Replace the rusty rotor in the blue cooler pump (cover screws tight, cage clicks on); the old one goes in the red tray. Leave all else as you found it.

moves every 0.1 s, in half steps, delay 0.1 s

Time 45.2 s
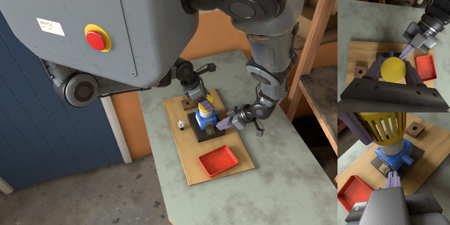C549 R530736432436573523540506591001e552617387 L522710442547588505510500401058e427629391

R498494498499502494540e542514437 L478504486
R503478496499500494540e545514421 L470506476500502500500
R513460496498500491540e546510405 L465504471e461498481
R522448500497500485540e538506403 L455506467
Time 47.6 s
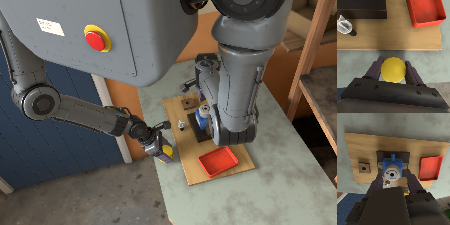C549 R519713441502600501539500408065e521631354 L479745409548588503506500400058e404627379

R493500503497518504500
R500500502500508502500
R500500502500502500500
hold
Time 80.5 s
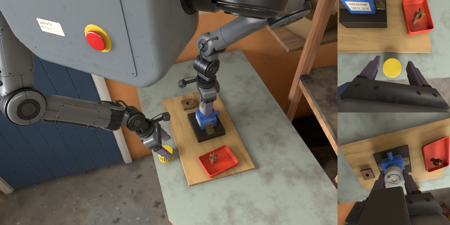C549 R518716441500600500520500402050e561593411 L479734409547588503506500400073e398623373

R500526500 L498526500
R498524500 L500534500502502500500
R500516500500502500500 L500536500
R500508500500514500500 L500532500500500500500
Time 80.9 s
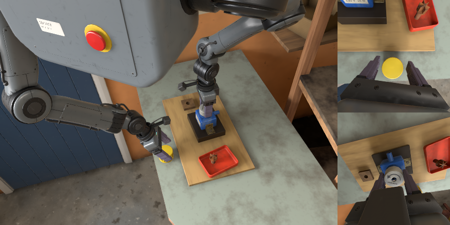C549 R518721441500600500520500402050e558596410 L479741409547588503505501400073e401625376

R500504500500532500500 L498528500
R500504500500564500500 L500518500
R500504500502590500500 L500510502
R500504500502602500500
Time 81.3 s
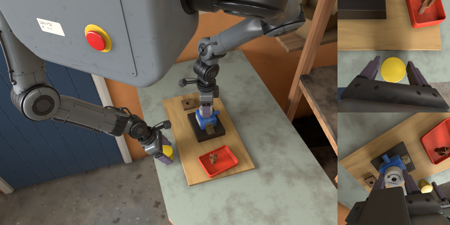C549 R518721441500600500476500403050e559600406 L479745409547588503505500400073e404627379

R500504500500606500500 L498500500
R500504500502606500500
R500504500502604500500
R500504500502604500500
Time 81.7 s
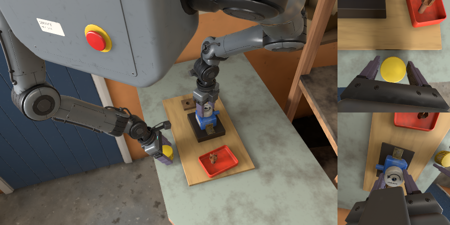C549 R518721441500600500415500448050e560606399 L479745409547588503505500400073e404627379

R500504500502606500500 L500500500
R500504500500606500500
R500504500502606500500
R500504500502604500500
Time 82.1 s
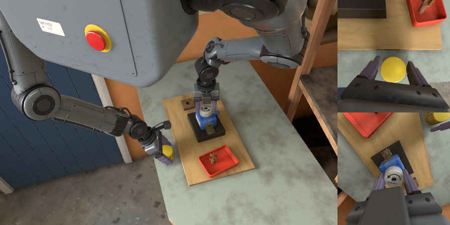C549 R518721441500600500403500524050e559612391 L479745409547588503505500400073e404627379

R500504500500604500500
R500504502500606500500
R500504500500606500500e476532455
R500504500500604500500
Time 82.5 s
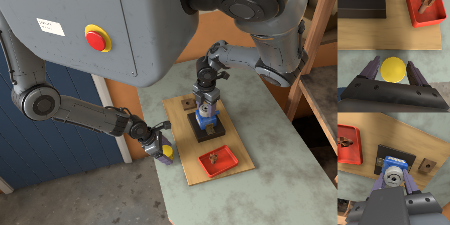C549 R518721441500600500448500585050e555619382 L479745409547588503505500400073e404627379

R500504500500604500500
R500504502500606500500
R500504502500606500500
R500504502500606500500
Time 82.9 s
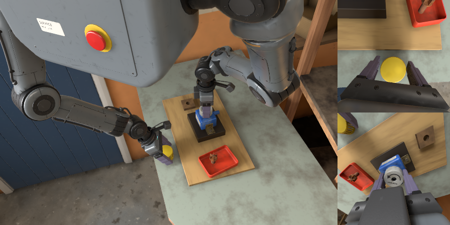C549 R518721441500600500523500597050e549624374 L479745409547588503505500400073e404627379

R500504502500606500500
R500504502500606500500
R500504502500604500500
R500504502500604500500
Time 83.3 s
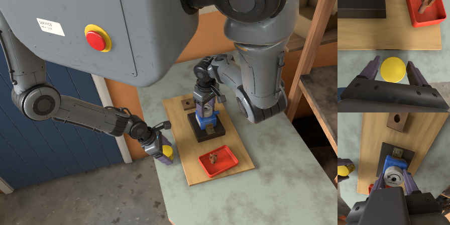C549 R518721441500600500585500552050e540628365 L479745409547588503505500400073e404627379

R500504502500606500500
R500504502500606500500
R500502502500606500500
R500502502500604500500
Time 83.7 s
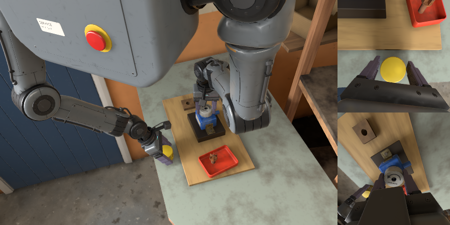C549 R518721441500600500597500477050e531630360 L479745409547588503505500400073e404627379

R500504502500604500500
R500502502500606500500
R500502502502604500500
R500502502502586500500
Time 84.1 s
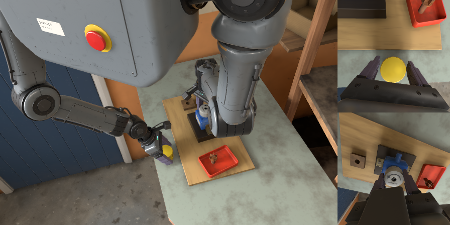C549 R518722441500600500553500415050e522631358 L479745409547588503505500400073e404627379

R500502502500562500500
R500502502500534500500
hold
hold
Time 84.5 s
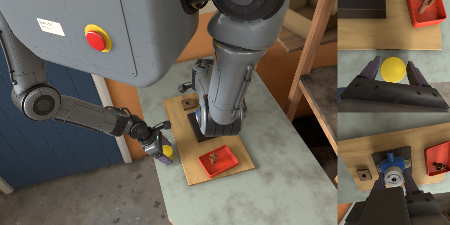C549 R518722441500600500526500404050e518630359 L479745409547588503505500400073e404627379

R500500500
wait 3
R500502502500498500511 L500500500500500500474
R500502502500494500500
R500502502500488500500
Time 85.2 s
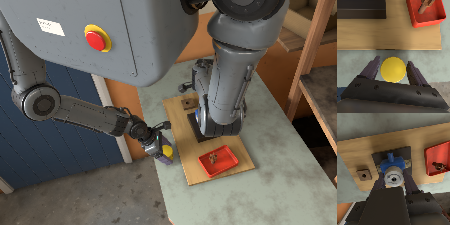C549 R518722441500600500528500404050e518630359 L479745409547588503505500400073e404627379

R500502502500478500500
R500502500500454500500
R500500500500428500500
R500500500500410500500
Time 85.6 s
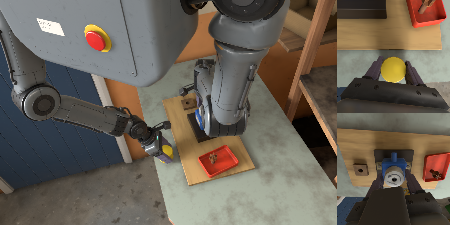C549 R518722441500600500559500419061e522631359 L479745409547588503505500400058e404627379

R500500500500402500500
R500500500500400500500
R502500500500400502500
R500500500500398502500
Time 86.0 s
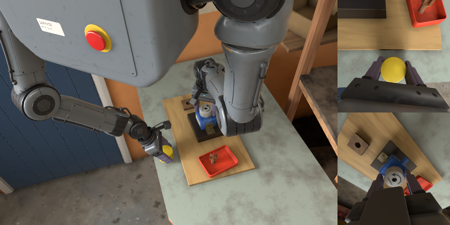C549 R518722441500600500598500482061e531630360 L479745409547588503505500400058e404627379

R500500500500398500500 L500498500
R500500500500398500500 L500486500
R500500500500398500500 L500470500
R500500500500400500500 L498448500
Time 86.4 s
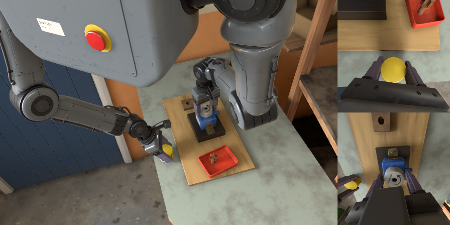C549 R518722441501600501582499557061e540628365 L479742409547588503505500400058e402626377

R500500500498398500500 L498430500
R500500500498398502500 L500420500e460476464
R500500500500400502500 L502418500e463476469
R500500500500400500500 L502418500e467476469
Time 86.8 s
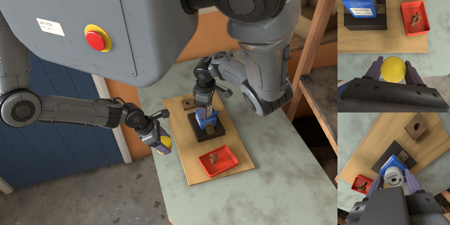C549 R518722441500600500519500598061e549624373 L479725409547588503506500400058e394620369

R500500500500400500500 L502422498e473478473
R500500500500398500500 L500438500
R500500500500398500500 L500458500
R500500500498398500500 L500480500
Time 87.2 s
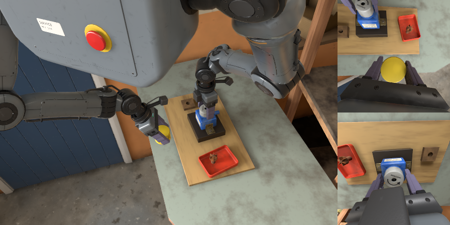C549 R518722441500600501444500583061e555619382 L479711409547588503505500400058e389616364

R502498500498398500500
R500498502500398500500
R500500500500400500500
R498500500500400500500
